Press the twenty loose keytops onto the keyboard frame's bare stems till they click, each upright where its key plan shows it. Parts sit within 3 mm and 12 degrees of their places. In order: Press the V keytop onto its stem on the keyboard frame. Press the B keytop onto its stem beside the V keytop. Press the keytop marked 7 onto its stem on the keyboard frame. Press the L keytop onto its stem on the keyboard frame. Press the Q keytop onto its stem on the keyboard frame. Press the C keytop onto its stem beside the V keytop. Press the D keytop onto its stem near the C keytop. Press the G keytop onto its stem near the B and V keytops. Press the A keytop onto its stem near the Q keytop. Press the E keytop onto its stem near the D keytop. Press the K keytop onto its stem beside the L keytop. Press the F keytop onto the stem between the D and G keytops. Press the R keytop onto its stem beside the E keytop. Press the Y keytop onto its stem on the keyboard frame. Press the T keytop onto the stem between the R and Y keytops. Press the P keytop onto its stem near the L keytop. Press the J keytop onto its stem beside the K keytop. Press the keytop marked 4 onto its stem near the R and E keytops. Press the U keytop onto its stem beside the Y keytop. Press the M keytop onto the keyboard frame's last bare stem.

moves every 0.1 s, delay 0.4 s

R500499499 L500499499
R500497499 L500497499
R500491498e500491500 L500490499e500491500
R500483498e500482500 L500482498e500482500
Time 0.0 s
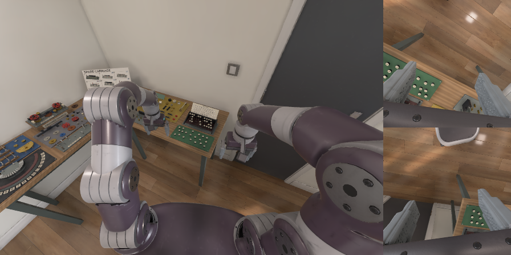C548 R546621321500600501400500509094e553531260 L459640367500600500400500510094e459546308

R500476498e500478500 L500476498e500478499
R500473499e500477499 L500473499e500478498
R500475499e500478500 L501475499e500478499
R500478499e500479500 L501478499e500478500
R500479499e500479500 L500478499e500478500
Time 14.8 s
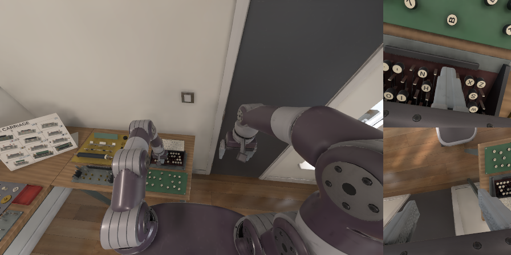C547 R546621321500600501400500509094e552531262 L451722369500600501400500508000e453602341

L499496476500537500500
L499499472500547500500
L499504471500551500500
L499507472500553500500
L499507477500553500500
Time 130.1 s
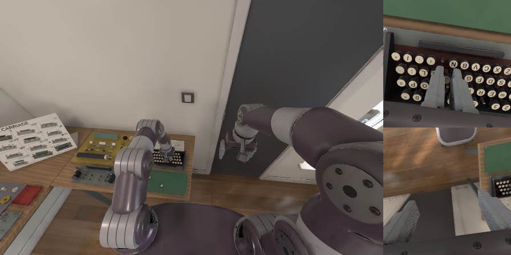C548 R546621321500600500400500509094e553531260 L464718371500600499401501516014e462600337

L500501499
L500504499
L500504499
L501503500
hold
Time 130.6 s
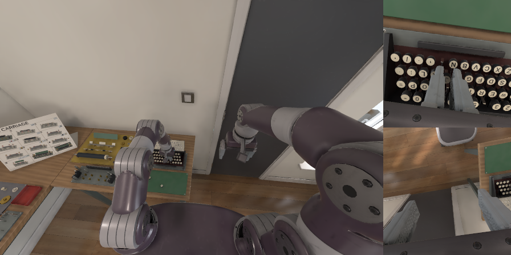C548 R546621321500600500400500509094e553531260 L463718371500600500401500516014e462600337

L500500499
L500500499500500500500
hold
hold
L500500499500500500510
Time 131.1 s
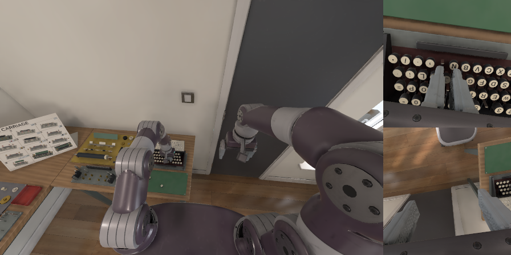C548 R546621321500600500400500509094e553531260 L464719371500600500401500516014e462601338

L500500499500500500505
L500499499
L500497499
L500494499
hold
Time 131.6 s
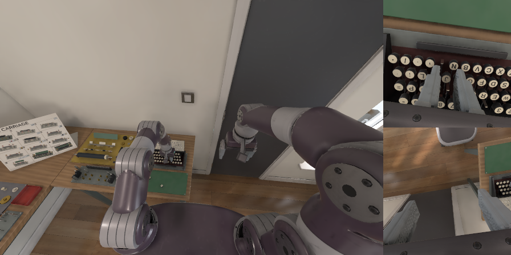C548 R546621321500600500400500509094e553531260 L464719371500600500401500516021e462601338

L500497499
L500498499500500500481
hold
hold
hold
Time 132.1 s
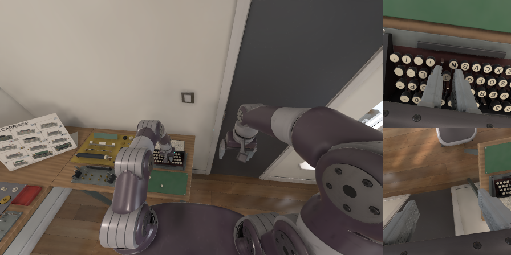C548 R546621321500600500400500509094e553531260 L464718371500600500401500516019e462600337

L500500499
L500503499
L500507499
L500510499
L500513499
L500513499
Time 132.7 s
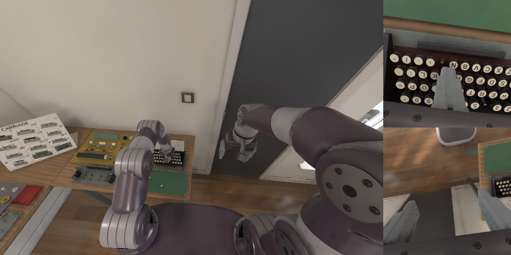C548 R546621321500600500400500509094e553531260 L464719371500600500401500516000e462601337

hold
hold
hold
L500500499
L500489498499498500522
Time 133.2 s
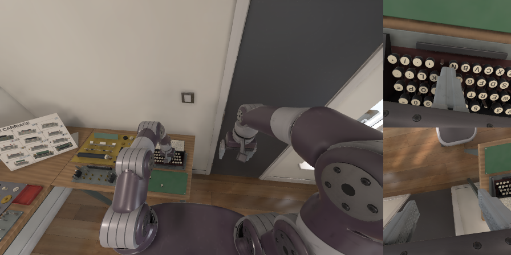C547 R546621321500600501400500509094e552531262 L463720373500600501401500516000e461602340

L500487496500489500500
L499492490500477500500
L497497482500465500500
L496498477500455500500
L495499475500451500500
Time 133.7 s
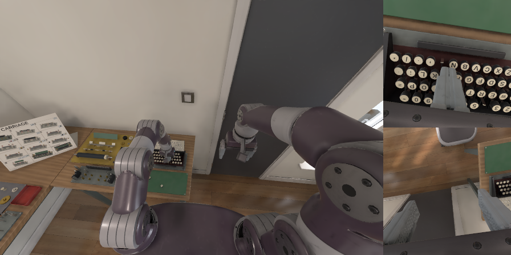C548 R546621321500600500400500509094e553531259 L464717370500600500400500509022e462598336

L494501471500450500500
L493502468499450500500
L493502466499450500500
L494503465500451500500
L494505465500451500500
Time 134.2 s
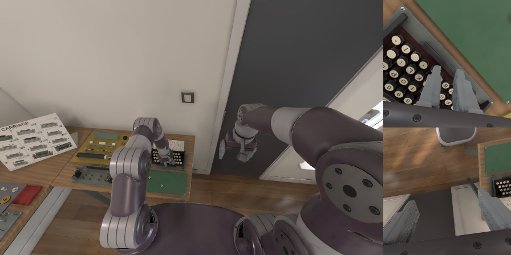C548 R546621321500600500400500509094e553531260 L461716358500600501426500433022e460594335

L494506467500450500500
L494506470500450500500
L495505473500451500500
L496504475500451500500
L497504481499451500500
